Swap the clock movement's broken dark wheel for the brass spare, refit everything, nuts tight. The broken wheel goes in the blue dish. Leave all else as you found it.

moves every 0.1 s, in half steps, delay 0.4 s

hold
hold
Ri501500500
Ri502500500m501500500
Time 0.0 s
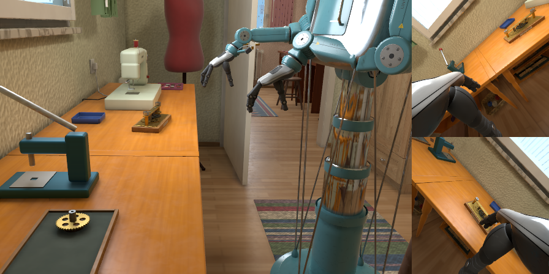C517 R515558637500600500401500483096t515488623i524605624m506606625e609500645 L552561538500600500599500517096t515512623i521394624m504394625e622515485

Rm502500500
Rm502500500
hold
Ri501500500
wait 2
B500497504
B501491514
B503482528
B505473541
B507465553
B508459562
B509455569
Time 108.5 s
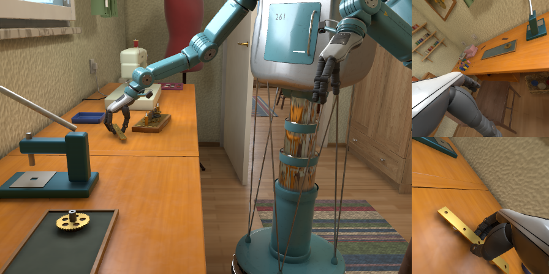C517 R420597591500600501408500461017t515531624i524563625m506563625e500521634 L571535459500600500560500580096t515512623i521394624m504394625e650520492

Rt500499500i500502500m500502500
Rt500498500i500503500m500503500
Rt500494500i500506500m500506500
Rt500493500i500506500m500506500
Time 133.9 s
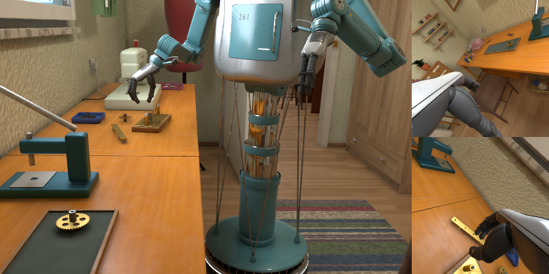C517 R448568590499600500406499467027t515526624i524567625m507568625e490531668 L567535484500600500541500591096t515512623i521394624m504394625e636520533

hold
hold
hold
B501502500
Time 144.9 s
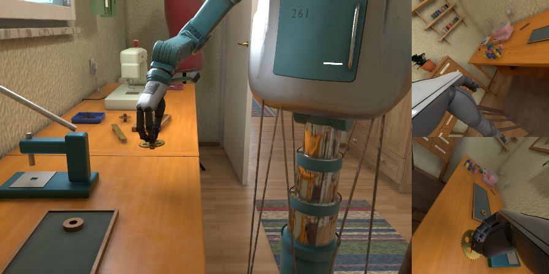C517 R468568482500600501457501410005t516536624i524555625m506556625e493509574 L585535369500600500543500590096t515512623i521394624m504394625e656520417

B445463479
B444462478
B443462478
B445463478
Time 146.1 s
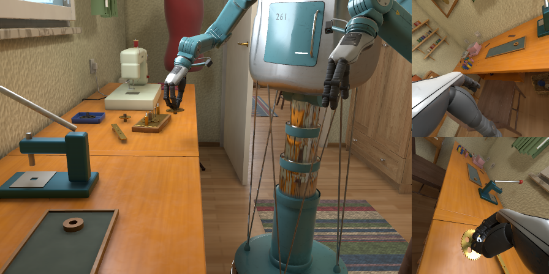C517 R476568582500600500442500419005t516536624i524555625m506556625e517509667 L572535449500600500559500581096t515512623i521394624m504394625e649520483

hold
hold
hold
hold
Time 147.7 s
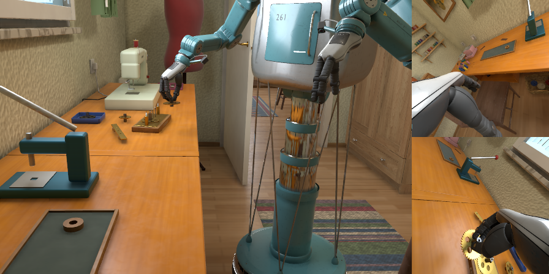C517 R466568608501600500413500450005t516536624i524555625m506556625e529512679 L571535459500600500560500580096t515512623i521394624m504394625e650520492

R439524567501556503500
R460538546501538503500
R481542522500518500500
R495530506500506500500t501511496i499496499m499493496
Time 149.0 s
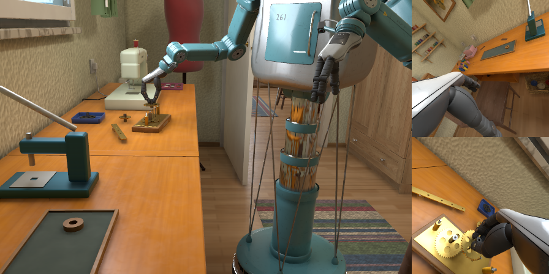C517 R446575630500600500401500511004t516536624i524555625m506556625e532522669 L571535459500600500560500580096t515512623i521394624m504394625e649520492

R502506501
R500508500t499511496i498495498m500494497
R500508500
hold
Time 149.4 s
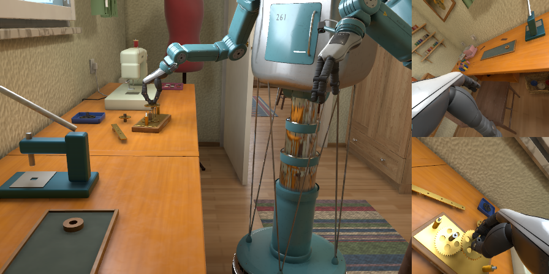C517 R447577631500600500401500511004t516536624i524555625m506556625e533522669 L571535459500600500560500580096t515512623i521394624m504394625e649520492

hold
hold
R500516500e498500499
R500532500e499504493
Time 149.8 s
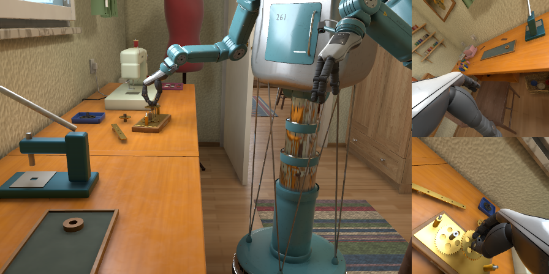C517 R447578631500600500401500511004t516536624i524555625m506556625e533522668 L571535459500600500560500580096t515512623i521394624m504394625e649520492

R500538500e500508489
R500534500e503510488
R500528500e502508490
R502520501e501504494
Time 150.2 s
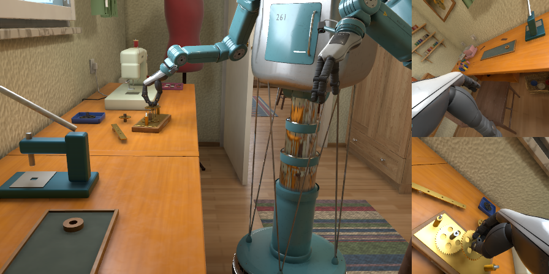C517 R447580631500600500401500511004t516536624i524555625m506556625e533523668 L571535459500600500560500580096t515512623i521394624m504394625e650520492

R502512501
R500504500
hold
hold
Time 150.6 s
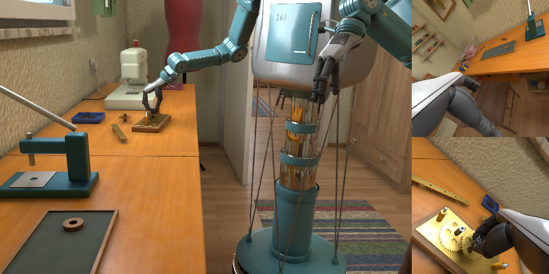C517 R447587631500600500401500511005t516536624i523555625m506556625e533524666 L571535459500600500560500580096t515512623i521394624m504394625e649520492

Rt499506498i500498499m500497499
Rt501500500i500500501m500499500
Rt500499500i500501500m500501500
Rt500498500i500502500m500502500
Ri500502499m500503499
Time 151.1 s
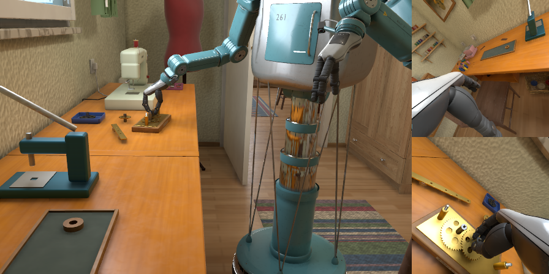C517 R447588631500600500401500511005t516536624i523555625m506556625e533524666 L571535459500600500560500580096t515512623i521394624m504394625e649520492

Rt500498500i500503500m500503500
Rt500492500i500510500m500509500
Ri500510500
Rt499495500
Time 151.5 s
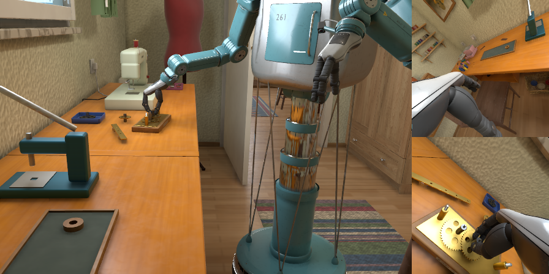C517 R447588631500600500401500511009t516533624i524557625m506558625e533524666 L571535459500600500560500580096t515512623i521394624m504394625e649520492

hold
hold
hold
hold
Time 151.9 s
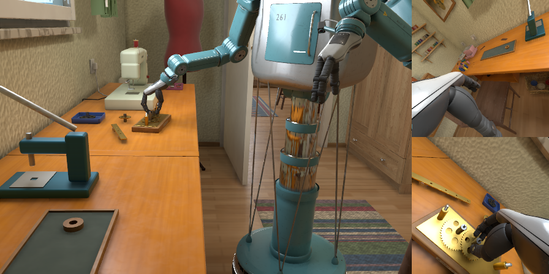C517 R447588631500600500401500511024t516527624i524566625m506566625e533524666 L571535459500600500560500580096t515512623i521394624m504394625e649520492

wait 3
R500488500
R500464500
R489444504
R472438509
R444450519
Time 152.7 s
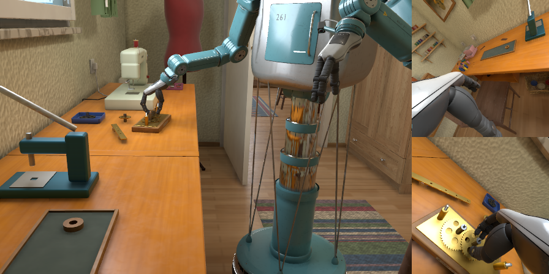C517 R447587631500600500401500511026t515526624i524568625m506567625e533524666 L571535459500600500560500580096t515512623i521394624m504394625e649520492

R421476524
R408494529
R404500529
R411514528
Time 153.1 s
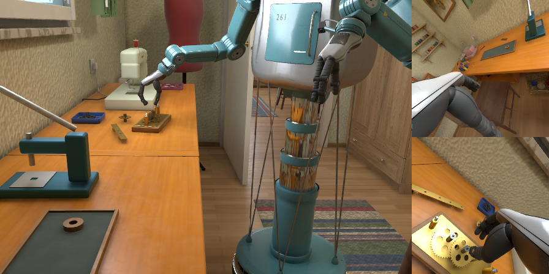C517 R441576633500600500401500511026t515526624i524568625m506567625e528521669 L571535459500600500560500580096t515512623i521394624m504394625e650520492

R425538526502502501500
R449552517
R474554508
R493542501
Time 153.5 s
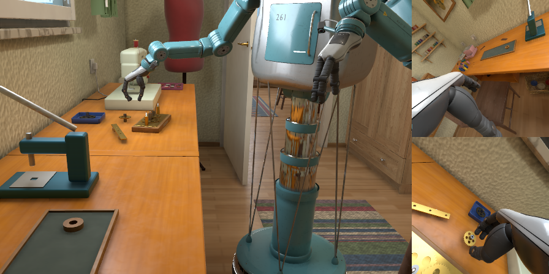C517 R422576639501600500401501511026t515526624i524568625m506567625e513517664 L571535459500600500560500580096t515512623i521394624m504394625e649520492

hold
R503506499
hold
hold
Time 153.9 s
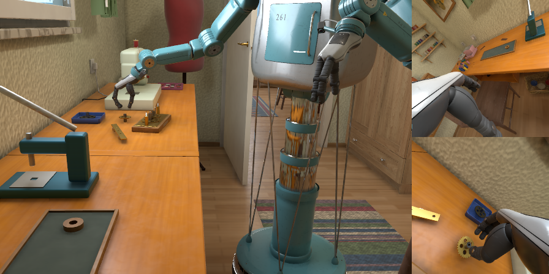C517 R415586642501600500401500512026t515526624i524568625m506567625e507518657 L571535459500600500560500580096t515512623i521394624m504394625e649520492

R500514500t500502500i500498500m500498500
R500526500i500499500m501500500
R501530498t501506499i500498499m500498499
R498526499t500499500i500501500m500501500
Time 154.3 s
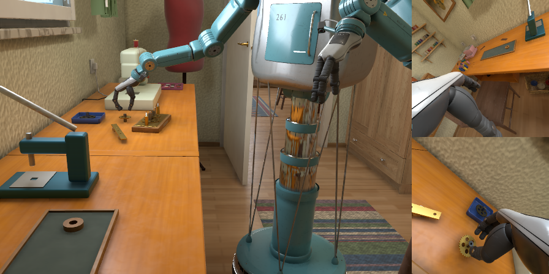C517 R415587642500600500401500512026t515526624i524568625m506567625e507518657 L571535459500600500560500580096t515512623i521394624m504394625e649520492

R500516500t500503500i500498500m500498500
Rt500507499i499496500m500496500
Rt501511498i499494499m500495499
Rt500501501i500498501m500498501
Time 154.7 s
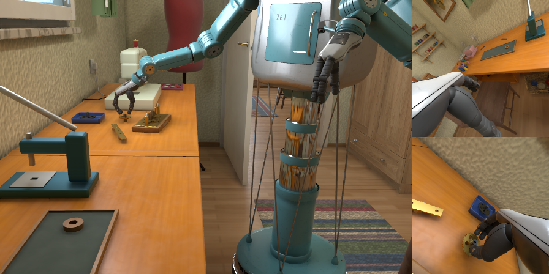C517 R415592641500600500401500512021t515530624i524566625m506566624e506519654 L571535459500600500560500580096t515512623i521394624m504394625e649520492

Rt500499502i501498501m500497501
Rt499494502i501497501m500497501
Ri500495500m500495500
Ri500494500m500495500
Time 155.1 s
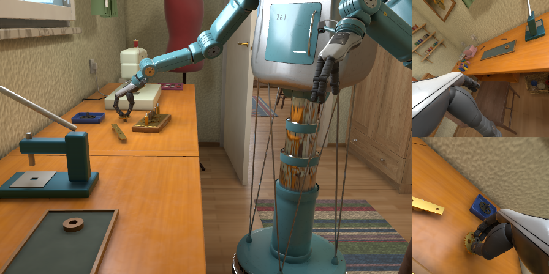C517 R415593641500600500401500512011t516536623i523562625m506562624e506519653 L571535459500600500560500580096t515512623i521394624m504394625e649520492

Ri500494500m500495500
Ri500494500m500495500
Ri500494500m500495500
Rt500505499i499498499m500499499
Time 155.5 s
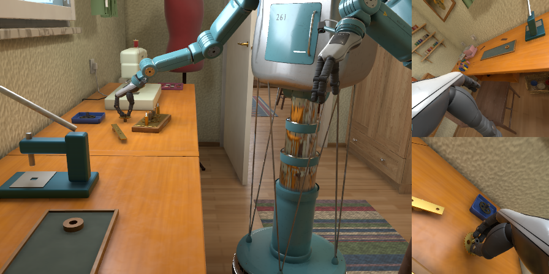C517 R415593641500600500401500512012t515531625i524558626m506558625e506519653 L571535459500600500560500580096t515512623i521394624m504394625e649520492

Rt501511497i499497498m500498498
Rt502516495i498496497m500497497
Ri498494497m500495497
Ri498492497m499494497
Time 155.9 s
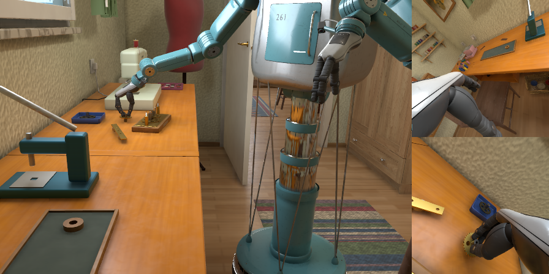C517 R415593641500600500401500512008t515530625i524552626m506553626e506519653 L571535459500600500560500580096t515512623i521394624m504394625e649520492

Rt501511497
R500500500
hold
hold
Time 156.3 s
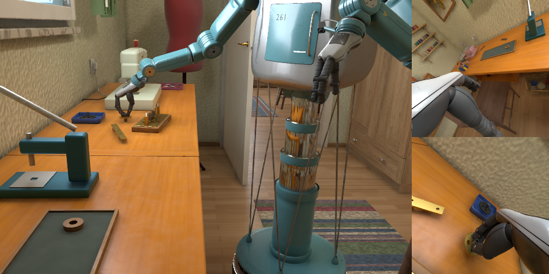C517 R415593641500600500401500512005t515534624i524554626m507554625e506519653 L571535459500600500560500580096t515512623i521394624m504394625e649520492

R500488500
R500474500
R500462500
R500452500
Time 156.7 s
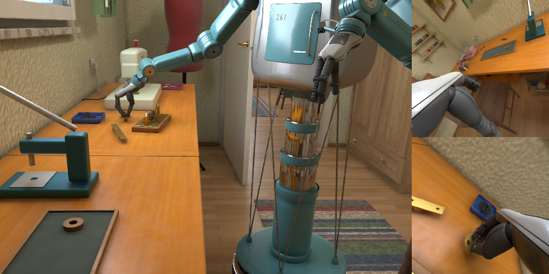C517 R415593641500600500401500512005t515534624i524553625m506553624e506519653 L571535459500600500560500580096t515512623i521394624m504394625e649520492

R500432500
R508418501
R533420499e528480556
R564436500
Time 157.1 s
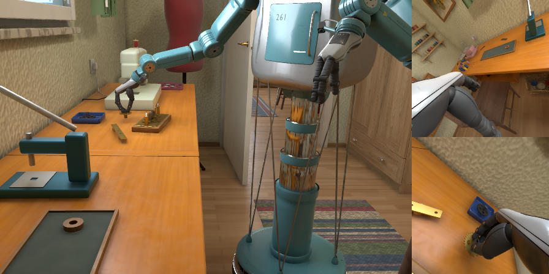C517 R416587641500600500401500512005t515534624i524553625m506553624e507519656 L571535459500600500560500580096t515512623i521394624m504394625e649520492

R587464502
R598488500
R603504500
R596512501
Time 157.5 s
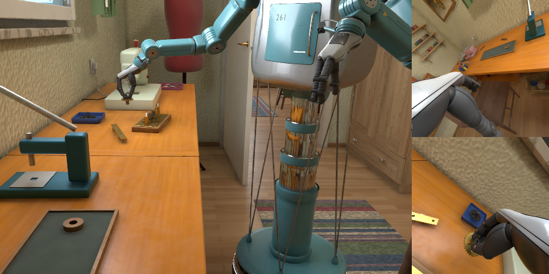C517 R422570641500600501401500512005t515534624i524553625m506553624e513515668 L571535459500600500560500580096t515512623i521394624m504394625e649521492

R572524501
R546532501
R520524500i498492497m500496498
hold
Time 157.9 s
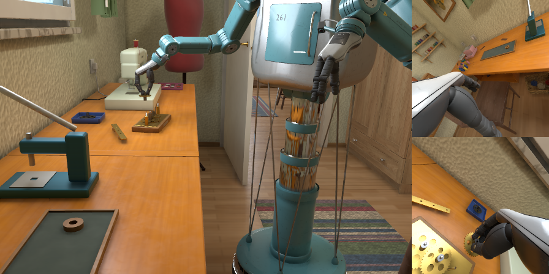C517 R442569642500600500401500512005t515534624i524553625m506553624e530516675 L571535459500600500560500580096t515512623i521394624m504394625e649521492

R500500500
hold
hold
R500504500
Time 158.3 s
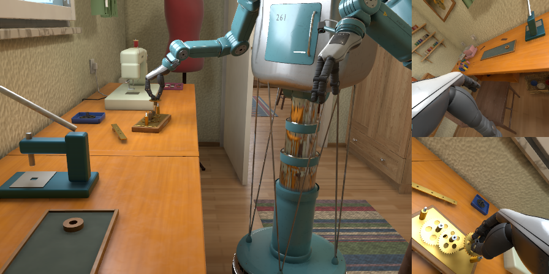C517 R448574642500600500401500512005t515534624i524553625m506553624e536518675 L571535459500600500560500580096t515512623i521394624m504394625e649521492

R500508500
R500510500
R500510500
R500510500
R501508498
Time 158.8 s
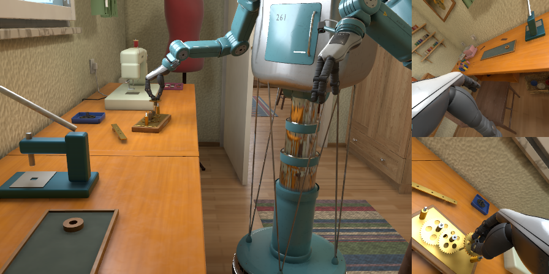C517 R448575642500600500401500512005t515534624i524553625m506553624e536518675 L571535459500600500560500580096t515512623i521394624m504394625e649521492

hold
R500502500
hold
hold
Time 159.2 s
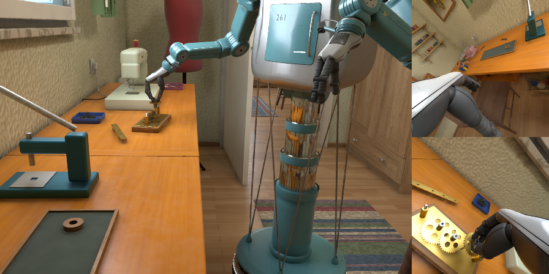C517 R448577642500600500401500512005t515534624i524553625m506553624e536519674 L571535459500600500560500580096t515512623i521394624m504394625e649521492

hold
R500516500
R500532500
R500538500
R500534500
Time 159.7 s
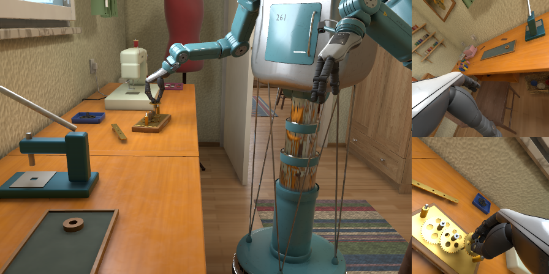C517 R448577642500600500401500512005t515534624i524553625m506553624e536519674 L571535459500600500560500580096t515512623i521394624m504394625e649521492

R500528500
R502520501
R500510500
hold
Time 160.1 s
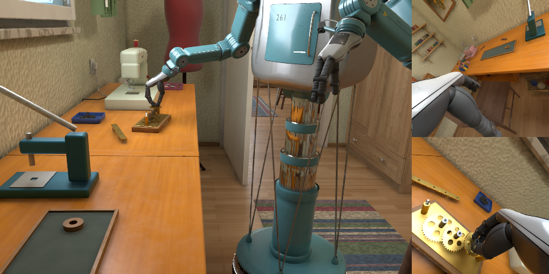C517 R448583642500600500401500512005t515534624i524553625m506553624e536521672 L571535459500600500560500580096t515512623i521394624m504394625e649521492

hold
hold
Rt500506498i499496498m500498499
Rt500501500i500499500m500499500
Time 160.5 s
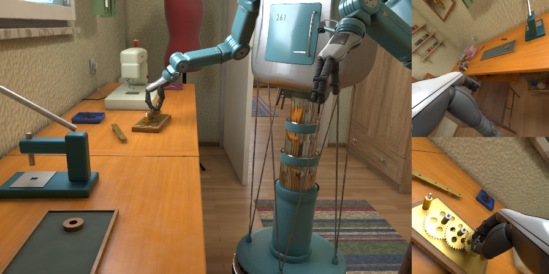C517 R448587642500600500401500512005t515534624i524553625m506553624e536522671 L571535459500600500560500580096t515512623i521394624m504394625e649521492

Rt500499500i500501500m500501500
Rt500498500i500502500m500502500
Rt500498500i500502500m500502500
Rt500498500i500503500m500503500
Rt501492500i500512500m500510500
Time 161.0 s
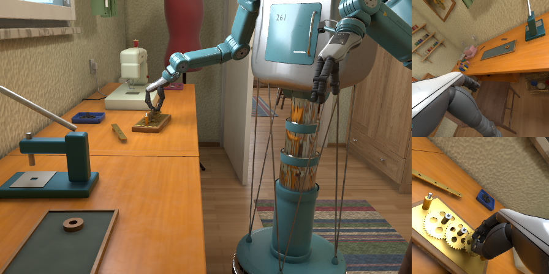C517 R448587642500600500401500512006t514533624i525554626m506554625e536522671 L571535459500600500560500580096t515512623i521394624m504394625e649521492

Rt501493500i499512500m500511500
Rt501496500
Rt500501500
Rt500501500
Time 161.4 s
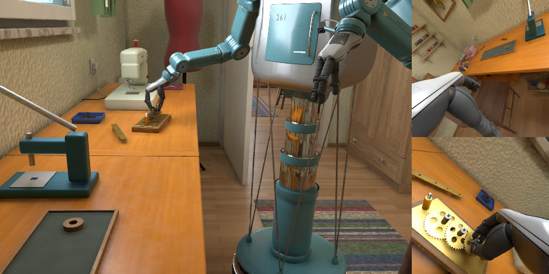C517 R448586642500600500401500512012t514530624i525557626m506557625e536522671 L571535459500600500560500580096t515512623i521394624m504394625e649521492

hold
hold
hold
hold
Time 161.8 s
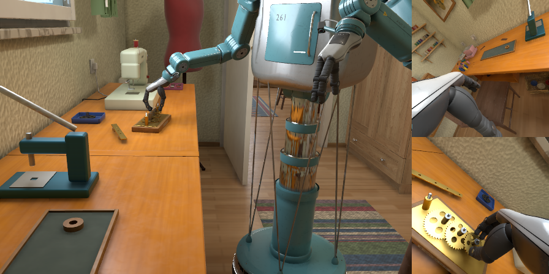C517 R448586642500600500401500512027t515526624i524568626m506567625e536522671 L571535459500600500560500580096t515512623i521394624m504394625e649521492

hold
R500486500
R500458500
R491444485500494500500t500495500i500505499m501505500
R478448457500486500500e464484508
R461464430500480500500t500496500i500504500e441492491
R451484414500476500500m500502500
R446496406498472499500
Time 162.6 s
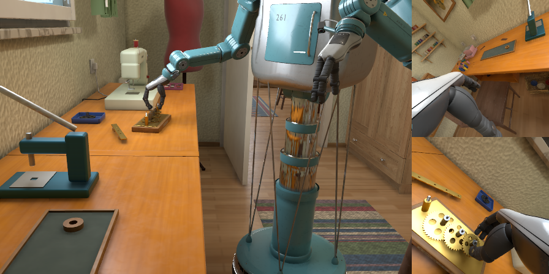C517 R448581641500600500401500512027t515526624i524568626m506567625e535520673 L571535459500600500560500580096t515512623i521394624m504394625e649521492

R445498403498470499500
R447498404500472500500
R447500404500472500500
R447502404499472502500
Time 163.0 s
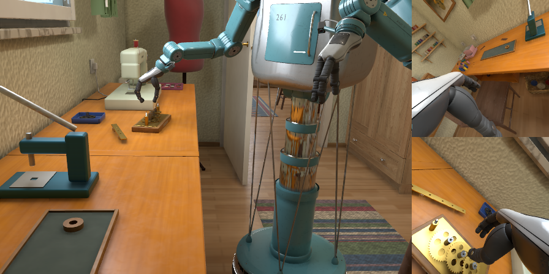C517 R440575627500600500400500497037t515521624i524573625m507572625e522519668 L571535459500600500560500580096t515512623i521394624m504394625e649521492

R447506404499472502500
R454528416497476501500
R468560440498482499500
R482578466500490500500
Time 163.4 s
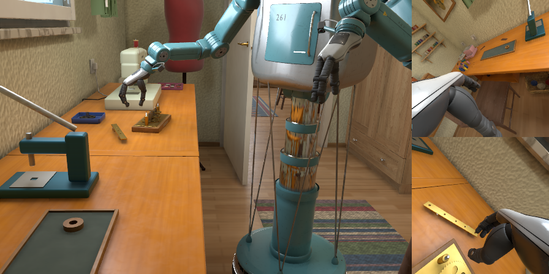C517 R428575606500600501403501476037t515521624i524573626m507573625e507520655 L571535459500600500560500580096t515512623i521394624m504394625e649521492

R495572487499496502500
R501550498
R502524501
hold
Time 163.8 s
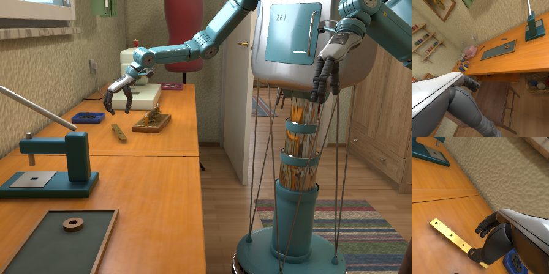C517 R420583591501600500408501462037t515521624i524573626m507573625e500520640 L571535459500600500560500580096t515512623i521394624m504394625e649521492

R502502501
hold
hold
hold
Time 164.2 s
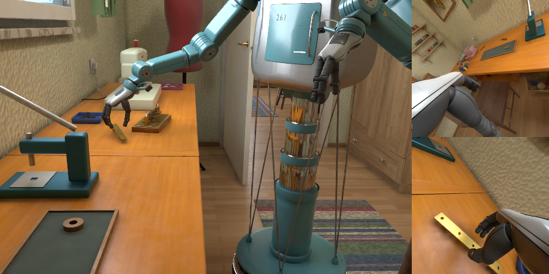C517 R420592590500600500408500461037t515521624i524573626m507573625e500521637 L571535459500600500560500580096t515512623i521394624m504394625e649521492

R499512502t500501500i500499500
R499524502t501506500i500497500m500498500
R500526500t500502500
R501522498t500503500
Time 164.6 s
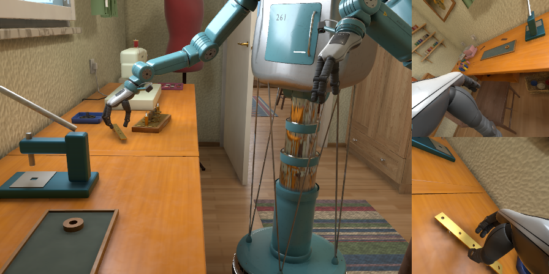C517 R420592590500600500408500461037t515521624i524573626m507573625e500521637 L571535459500600500560500580096t515512623i521394624m504394625e649521492

R500514500t500507498i500496499m500496499
Rt500499500i500499500m500499500
hold
Rt500499501i500499500m500499501
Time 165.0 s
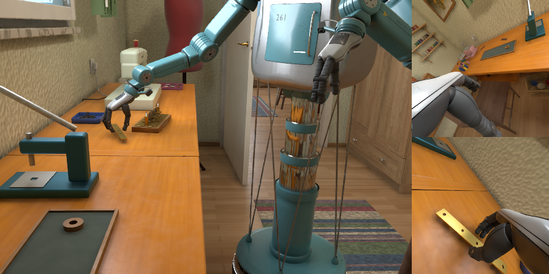C517 R420597591500600500408500461031t515524624i524570625m507571625e500521634 L571535459500600500560500580096t515512623i521394624m504394625e649521492

Rt500503500i500495500m500496500
Rt500504500
Rt500504500i500496500m500495500
Rt500504500i500495500m500496500
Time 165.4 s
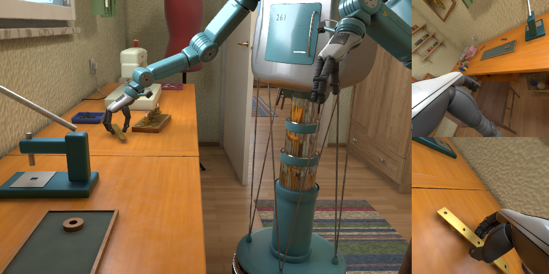C517 R420597591500600500408500461029t515525624i524569625m507569625e500521633 L571535459500600500560500580096t515512623i521394624m504394625e649521492

Ri500497500m500496500
Rt500501500i500499500m500499500
R500500500t500506498i499497499m500498499
Rt501511497i499495498m500496498
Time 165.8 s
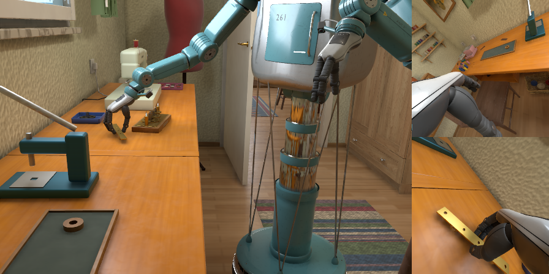C517 R420597591500600500408500461020t515529624i524563626m507564625e500521633 L571535459500600500560500580096t515512623i521394624m504394625e649521492

Rt501513497i499494498m499495498
Rt501513497i499493498m499494498
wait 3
R500486500
R500468500
R498444499
R500426500
R505412509500502500500
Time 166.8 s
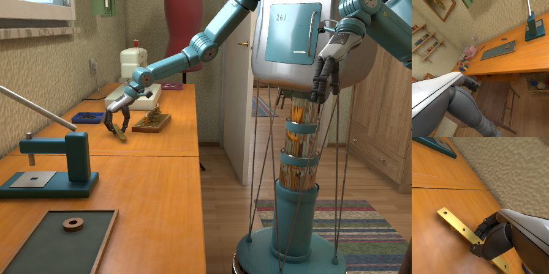C517 R420596591500600500408500461017t515530624i524563625m506563625e500521634 L571535459500600500560500580096t515512623i521394624m504394625e649521492

R513410519500508500500
R532436545501518498500
R550470570501526498500
R558492585500530500500
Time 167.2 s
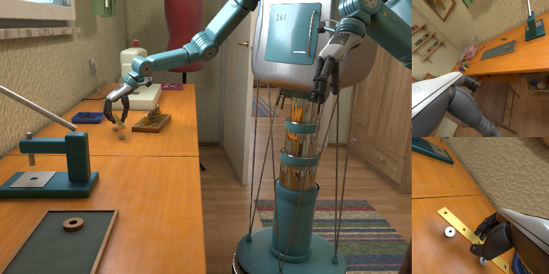C517 R420582591500600500408500462017t515531624i524563625m506563625e501520642 L571535459500600500560500580096t515512623i521394624m504394625e649521492

R559498588500532500500
R559500588500534500500
R560502586501534498500
R560506586501532498500
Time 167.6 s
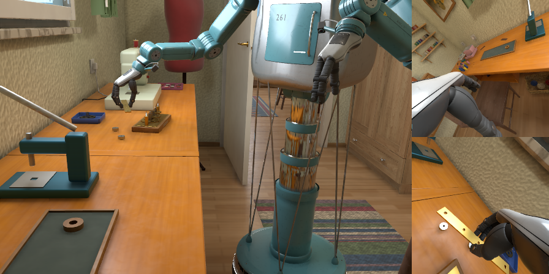C517 R429574604500600500403500477017t515531624i524563625m506563625e509520656 L571535459500600500560500580096t515512623i521394624m504394625e649521492

R555512579501530498500
R540526557500522500500
R524534535500514500500e531504505
R511526516
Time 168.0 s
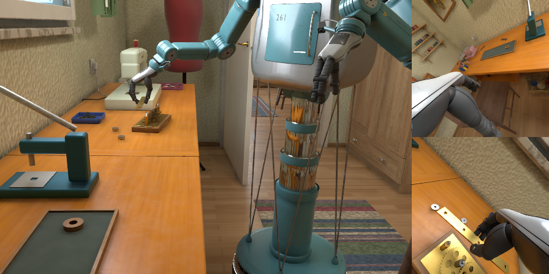C517 R441574622500600500400500500017t515531624i524563625m506563625e524521667 L571535459500600500560500580096t515512623i521394624m504394625e649521492

hold
hold
hold
R500500500
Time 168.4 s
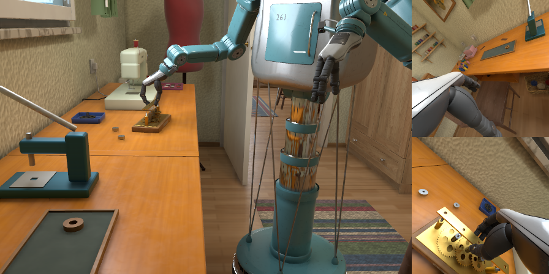C517 R447579630500600500401500512017t515531624i524563625m506563625e531522669 L571535459500600500560500580096t515512623i521394624m504394625e649520492

R500500500
R500502500
R500506500
R500508500
R500508500
R500506500
